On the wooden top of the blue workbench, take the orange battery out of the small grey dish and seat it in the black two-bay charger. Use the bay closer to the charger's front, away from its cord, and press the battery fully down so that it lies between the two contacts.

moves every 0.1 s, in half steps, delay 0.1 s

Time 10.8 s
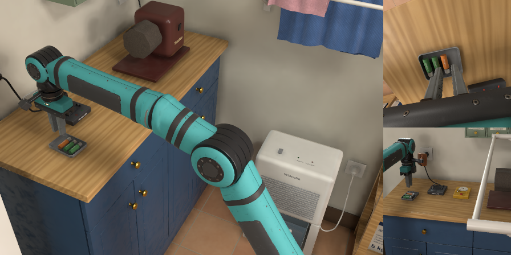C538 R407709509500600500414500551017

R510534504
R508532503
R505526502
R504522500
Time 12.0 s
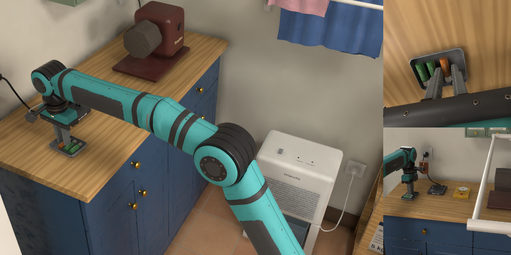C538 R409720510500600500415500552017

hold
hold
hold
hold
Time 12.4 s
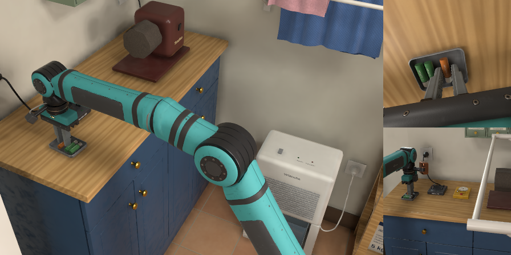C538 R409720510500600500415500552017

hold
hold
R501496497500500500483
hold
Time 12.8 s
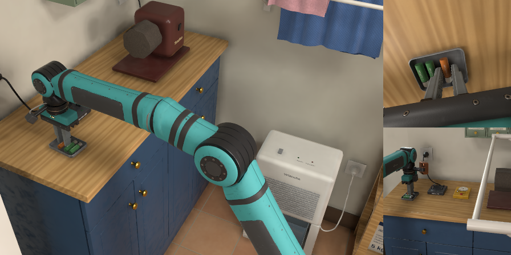C538 R409720510500600500415500552017

hold
hold
R502492499
R502484499
R503470501
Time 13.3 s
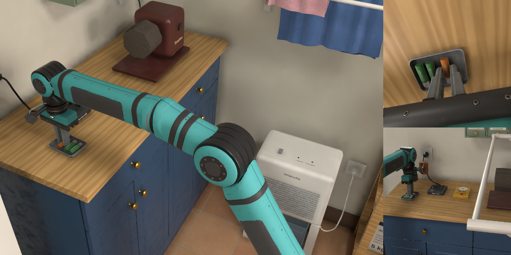C538 R409720510500600500415500552013

R503452503
R503438512496498502500
R503432533493498505500
R502436562488496507500
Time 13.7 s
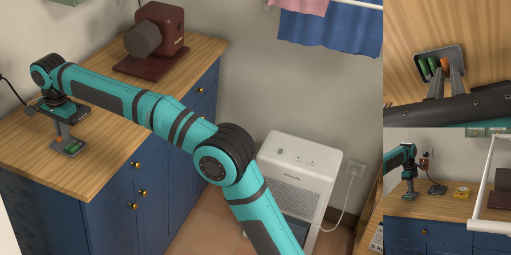C538 R409713511500600500414500552013

R500454591484494509500
R501470610480494510500
R501486618479492511500
R501496618479494513500
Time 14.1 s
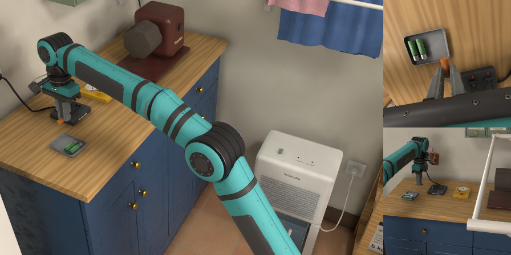C538 R408706525496599491413501549013

R501502608483494511500
R503506592487496510500
R503506572490496506500
R504506552
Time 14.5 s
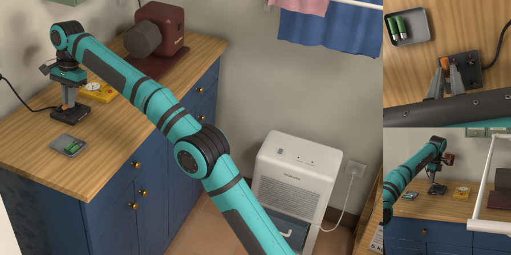C538 R408706542490598481411500546013

R504506535
R502504521498500501500
R503500512
hold
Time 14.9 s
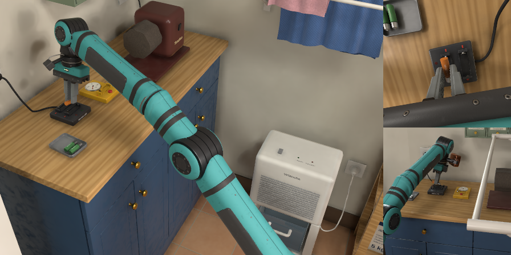C538 R408707548489597479411500546013

hold
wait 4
R503498497
hold
R502498495
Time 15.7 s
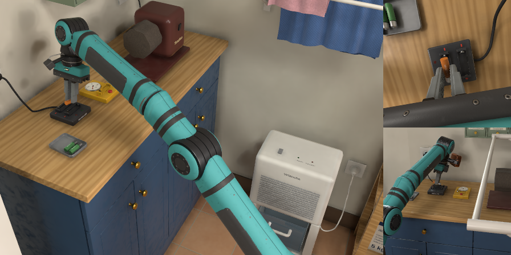C538 R408707549489597479411500546013

hold
hold
hold
R506502500
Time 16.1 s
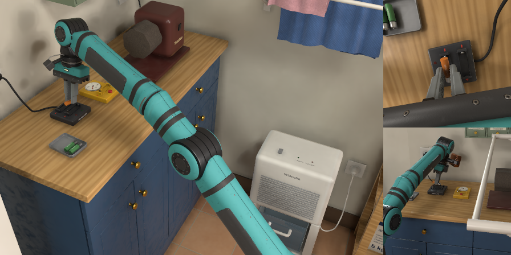C538 R407708549489597479411500546013

R509506501
R509512501
R506514500
R504514498
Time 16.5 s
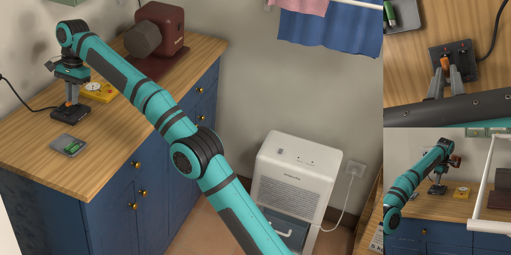C538 R408709549489597479411500546013

R502514499
R502512499
R503510501
R504508500502500499500
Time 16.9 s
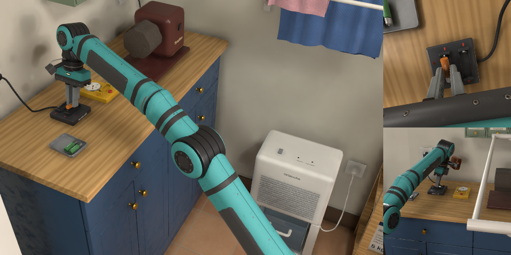C538 R408712549489597479411500546013

R504506500506500498500
R504504498513500495500
R503504497520500492500
R503506497525500488500
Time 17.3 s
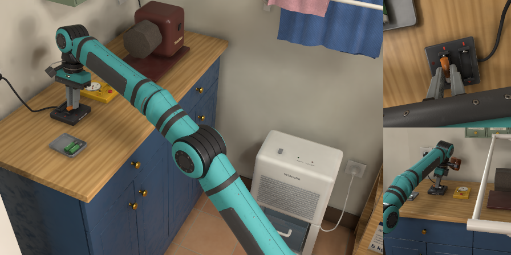C538 R408714549491598482411500546013

R503506497527500487500
R502508499523500488500
R502510499520500490500
R502508499
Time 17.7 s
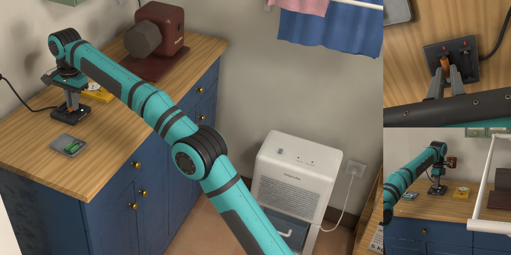C538 R408715549498600496411500546013

R504508498507502497500
hold
hold
R502502499
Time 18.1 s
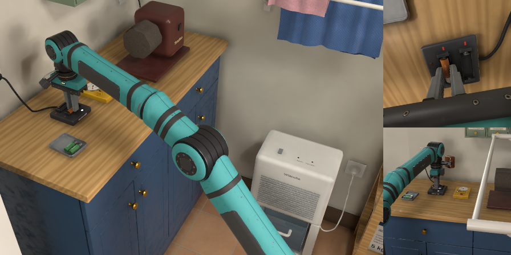C538 R408715549499600501411499546013

R502500499
R502498499
R502496499
hold
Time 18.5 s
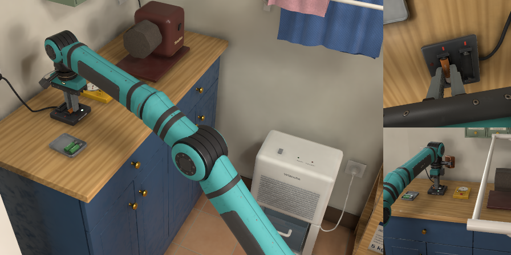C538 R408715549500600500411500546013

hold
hold
R503496497500500500515
hold
hold
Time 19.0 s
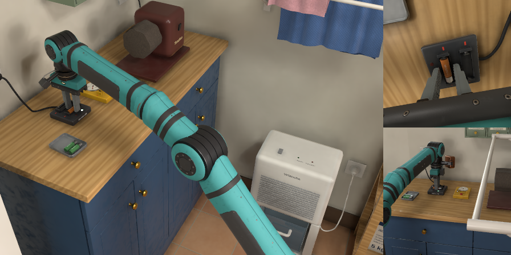C538 R408715549500600500411500546028

hold
R502490499
R502480499
R506464498
R510444494
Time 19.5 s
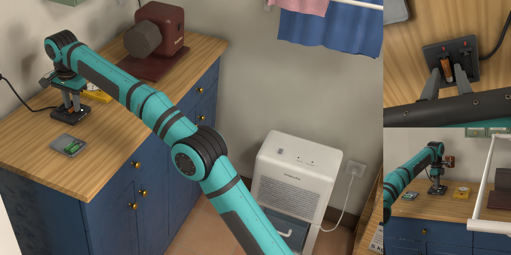C538 R408714549500600500411500546028

R520426485
R529414475
R540414466
R545420462
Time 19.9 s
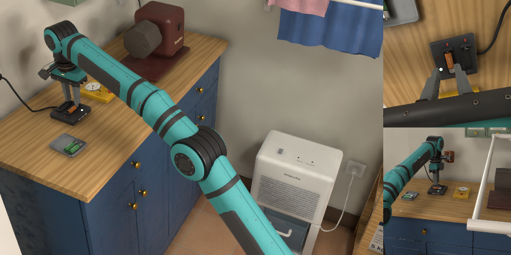C538 R410705548500600500411500546028

R544436465
R534454473
R523474482
R513486490
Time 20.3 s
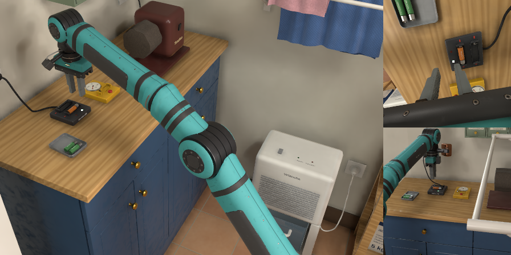C538 R417694542500600500411500546028

hold
hold
hold
hold
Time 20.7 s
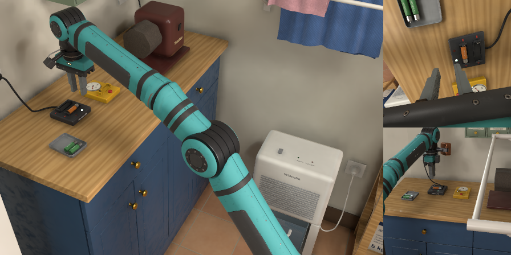C538 R418693541500600500411500546028

hold
hold
R504496498
hold
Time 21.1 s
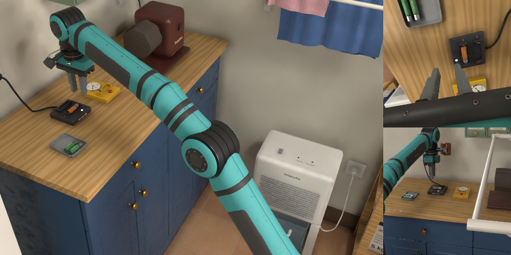C538 R418693541500600500411500546028

hold
hold
hold
hold
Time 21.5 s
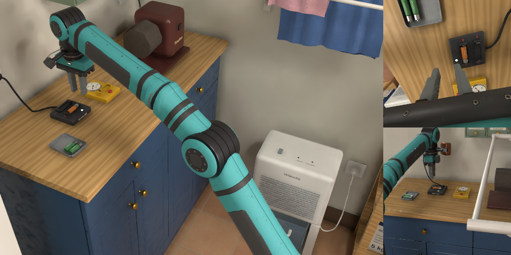C538 R418693541500600500411500546028

done
